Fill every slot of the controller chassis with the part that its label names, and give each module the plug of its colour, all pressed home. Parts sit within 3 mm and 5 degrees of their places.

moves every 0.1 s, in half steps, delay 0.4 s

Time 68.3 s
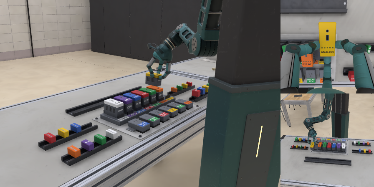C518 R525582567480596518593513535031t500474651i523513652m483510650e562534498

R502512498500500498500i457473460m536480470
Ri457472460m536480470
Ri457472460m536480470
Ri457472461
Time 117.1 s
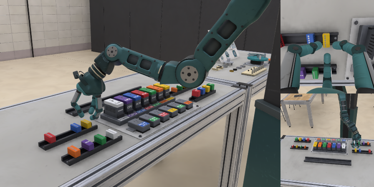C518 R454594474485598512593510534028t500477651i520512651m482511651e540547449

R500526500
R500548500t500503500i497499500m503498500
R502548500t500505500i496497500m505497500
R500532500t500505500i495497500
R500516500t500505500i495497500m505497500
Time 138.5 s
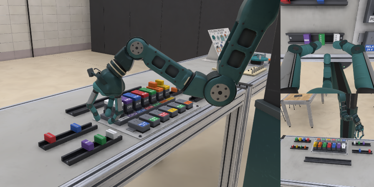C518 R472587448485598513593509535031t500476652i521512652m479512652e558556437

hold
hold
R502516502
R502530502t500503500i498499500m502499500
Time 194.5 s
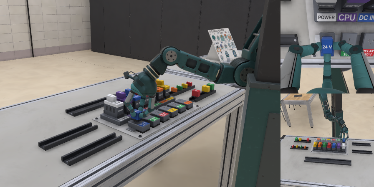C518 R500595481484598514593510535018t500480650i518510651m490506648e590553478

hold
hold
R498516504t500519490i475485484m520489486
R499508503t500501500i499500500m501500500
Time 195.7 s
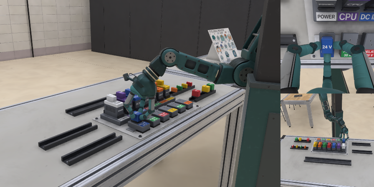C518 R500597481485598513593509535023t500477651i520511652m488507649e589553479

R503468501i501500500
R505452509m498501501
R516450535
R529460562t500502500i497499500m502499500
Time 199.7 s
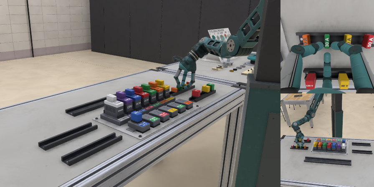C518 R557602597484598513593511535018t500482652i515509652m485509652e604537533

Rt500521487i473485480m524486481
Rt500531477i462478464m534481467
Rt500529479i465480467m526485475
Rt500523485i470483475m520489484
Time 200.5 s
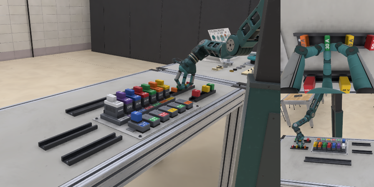C518 R557603597484598513593511535003t500488651i511506651m496502647e604537533

R484422461i471482476
R473428437t500524484i469481474m520489484
R465444419t500527481i466479469m523487479
R458464407t500530478i463478464m527485475
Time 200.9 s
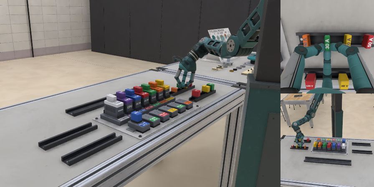C518 R557599597484598514593511535003t500487651i511506651m496502647e604538532

R457478402t500531476i462477461m528484473
R456490401i462477461
R456496401t500529479i464478464m526485476
R456498401501500502500t501527481i466479468m523487480
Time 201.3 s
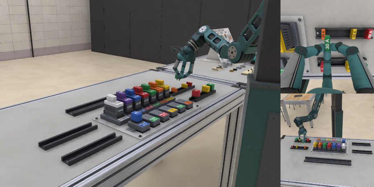C518 R551583582484598514593510535003t500488651i511506651m496502647e602546520

R456500401t501523485i470481474m519489485
R456500401t501524485i470481474
R456500401t501524484i470480473
R456500401t501524484i470480473
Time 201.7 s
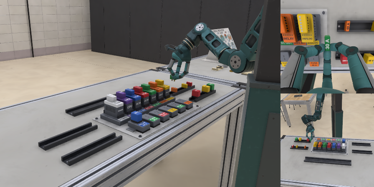C518 R543581564484598514593510535003t500488651i511506651m496502647e602551510

R455500399t501524484i470480473
R456500401499500503500t501524484i470480473
R456500401t501524484i470480473
R456504401t501524484i470480473m519490485
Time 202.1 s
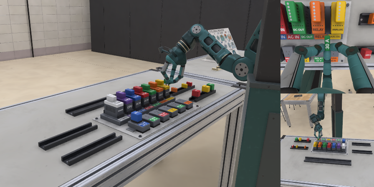C518 R534581543483598515593511535003t500488651i511506651m496502647e602555499

R456506401t501524484i470480473
R456512401t501524484i470479473
R457520402501500502500t501524484i470479473
R462536414t501524484i470479472
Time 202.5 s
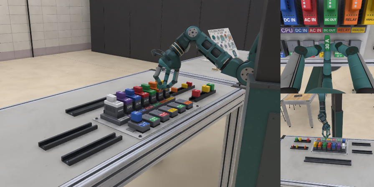C518 R525581523483597515593511535003t500488651i511506651m496502647e602556490

R470550427t501524484i470479472
R481554455t501526482i468478470m521489483
R493548481t501529479i465476465m524487479
R500528496t501532476i462475459m527485474
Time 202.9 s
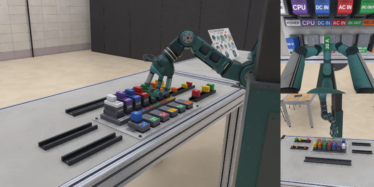C518 R516584502482597515593511535003t500488651i511506651m496502647e600557484

Rt501528480i466477466m522488481
Rt501524484i470479472m518490486
Rt501524484i470479472m518490487
R498502501t501525484i470478472
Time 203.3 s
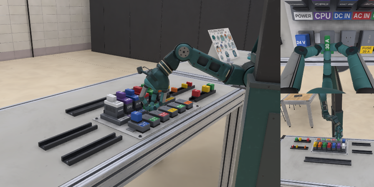C518 R511594491482597516593511535003t500488651i511506651m496502647e601557481

R499508503499500498500t501525484i470478472
R499512503498500497500t501525484i470478472
R501514502t501525484i470478472m518491487
R501514502t501524484i470478472m517491487
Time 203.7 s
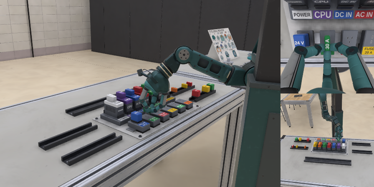C518 R511595491482597515593512535003t500488651i511506651m496502647e602557481

R501516502501500497500t501524484i470478472
R498514501t501526483i469477470m519490486
R498512501499500498500t501529479i465476464m522488481
R499512503t501532476i463475459m526486477
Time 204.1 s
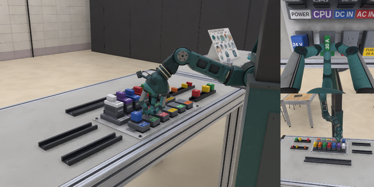C518 R511598492483598514593511535003t500488651i511506651m496502648e601557481

Rt501533474i461474456m527485475
Rt501534474i461474455m528485474
R499512503498500497500t501534473i460473453m528484473
R498518504496500493500t501534473i460473453m529484473
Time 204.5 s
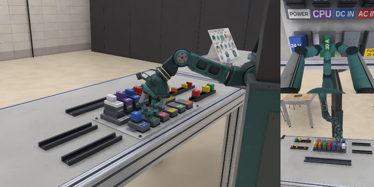C518 R511599492484598515593510535003t500488651i511506651m496502647e601557481

R496526505495500491500t501534473i460473454m528484473
R496530505t501534473i461474454
R496532505t500533474i460477457m532481464
R496526505498500497500
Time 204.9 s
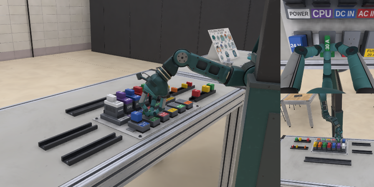C518 R511599492484598514593510535002t500488650i511506651m496502647e600557481

R496526505
hold
hold
R496516505t500518489i476486483m519489485
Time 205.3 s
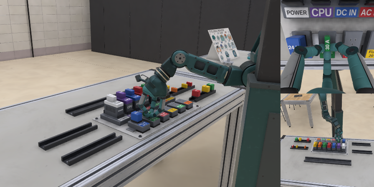C518 R511600492486598512593509534002t500488650i511506650m496502647e599556482

R498508504t500500501i499500500m501500500
R499504503t500499500i501500500m499500500
R499502503t500499500i501500500m499501500
R498500501t500499499i501500500m499501500
R500498500t500498499i501501500m498501500
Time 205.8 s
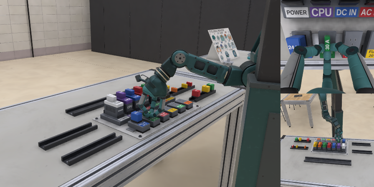C518 R511600492487598512594508534004t500487650i512507651m496502647e599556482

R500496500t500492500i507504500m489506502
R500494500t500489502i508505501m486508504
R500492500t500493502i506504501
R502486499t500498501m494504503
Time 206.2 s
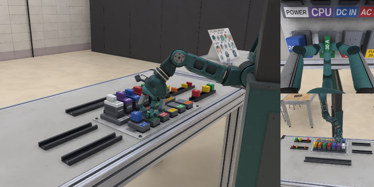C518 R511600492488599511594508534008t500485651i513508651m494503648e599556482

R505470501
R509456508m498501501
R525456532
R544466556500500500500t500498500i502501500m497502500
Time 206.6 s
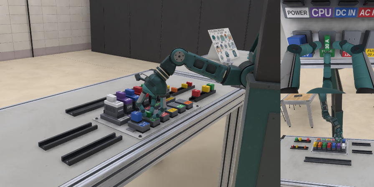C518 R511599492488599511594508534030t500475652i521512652m481511651e599556482

R562484575
R572496585
R574500589501500502500
R572500588
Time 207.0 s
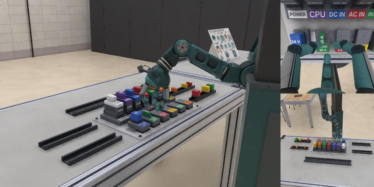C518 R516590498487599511594508534033t500475652i521512652m479512652e601557483

R572500588
R572500588503500501500
R572502588
R572502588
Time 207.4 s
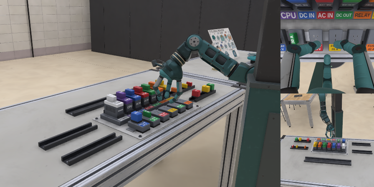C518 R529589513486598511593509535036t500474652i523513652m477513652e607558485

R573500590
R573500590502500499500
R572502588503500501500
R572504588
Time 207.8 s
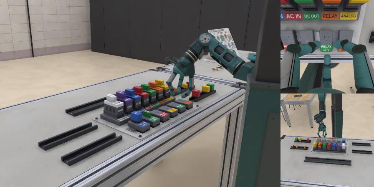C518 R544589532485598512593510535036t500474652i523513652m477513652e613559487

R571506586
R565510580
R551516560
R534520538500500500500
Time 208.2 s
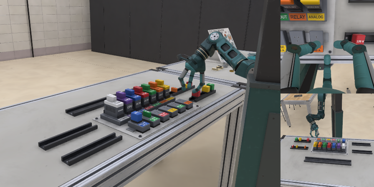C518 R559590550484598513593511535036t500474652i523513652m477513652e613558493

R515514519
hold
hold
hold
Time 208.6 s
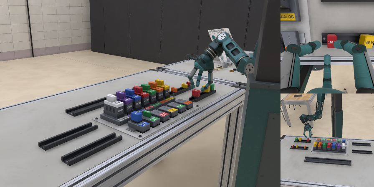C518 R572593566484598513593511535036t500474652i523513652m477513652e615556503

R500516500
R501530502502502499500t500502500i498499500m502499500
R500534500t500508500i493496500m507496500
R500528500t500511500i490494500m510494500
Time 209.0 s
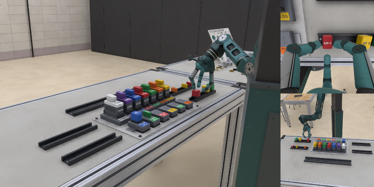C518 R573593566484598513593511535036t500474652i523513652m477513652e615555503

R500518500t500506500i495497500m505497500
R500510500t500513493i481489489m516491490
Rt500527482i465480471m530483474
Rt500536473i456475456m536479463
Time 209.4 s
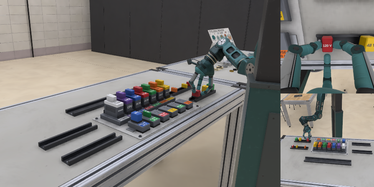C518 R573599567484598514593510534029t500478653i520512653m480511652e615556502

Ri457475458m533481468
Rm532482470
hold
Rt500530480i462477466m527485477
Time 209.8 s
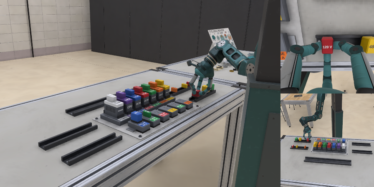C518 R572600567484598514593510534018t500480651i518510652m490506648e615556502

Rt500525485i467480474m521488484
Ri468480475m520488486
R499498498i468480474
R497482495i468480474
R491466489i468480474
R472460468i468480474
R452468445i468480474
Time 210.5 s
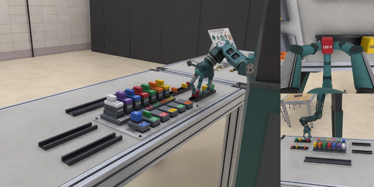C518 R573600567484598514593510534019t500480651i518510652m490506648e615556502

R436476426i468479474m520489486
R432482419i468479474
R429488417i468479474
R429494417i468479474
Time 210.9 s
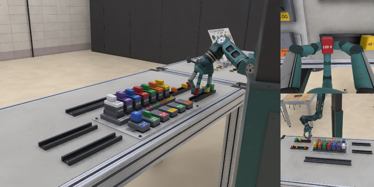C518 R570595564484598514593510534019t500480651i518510651m490506648e615556501

R430496416i468479473
R430496416499498503500i468479474
R429496417i468479474m519489487
R429496417t501529482i464477469m523487483
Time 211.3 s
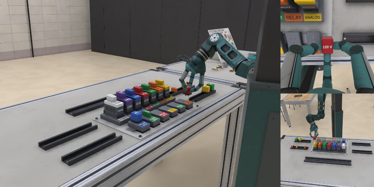C518 R556591548485598514593509534019t500480651i518510651m490506648e614558492

R429496417i465477469
R430496418t501529482i464476468
R432498422t501532479i461475463m527485479
R439502427t501532479i462475463m526485479
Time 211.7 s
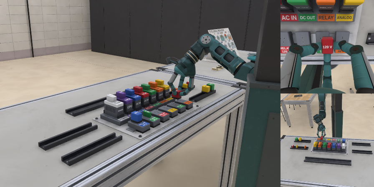C518 R541590530484598514593510535019t500480651i518510651m490506648e613559487

R457508446t501532479i461474463m527485479
R475514468t501535475i459473457m530483474
R490512487t501531479i462475464m525486481
Rt501526484i468477472m518490488
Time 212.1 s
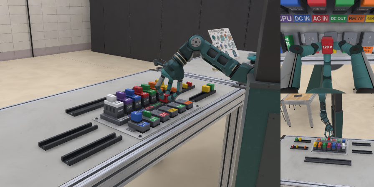C518 R527589513484598514593510535019t500480651i518510651m490506648e608558485

Rt501526485i468477473m518490489
Rt501526485i468477472m518490489
R500500500t501526485i468477472m518490489
R500508500503500501500t501526485i468477472
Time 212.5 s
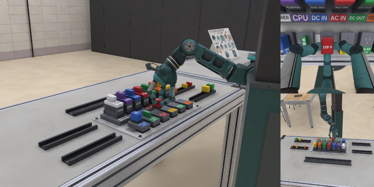C518 R520592505484598514593510535018t500480650i518510651m490506648e606558483

R500514500504502500500t501526485i468477472m518490489
R500516500t501526485i468477472m518490489
R499514498t501526485i468477472m517491489
R498516501499500498500t501526484i468477471m517491489
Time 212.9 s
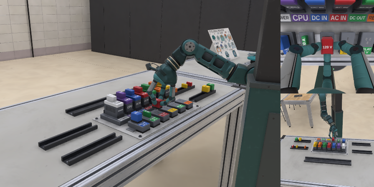C518 R520592505484598514593511535019t500480651i518510651m489506648e606558483

R499514503t501526484i467476471
R499512503t501530481i464475466m521488485
R499512503499500498500t501533478i461473461m525486482
Rt501536474i458472455m528484477
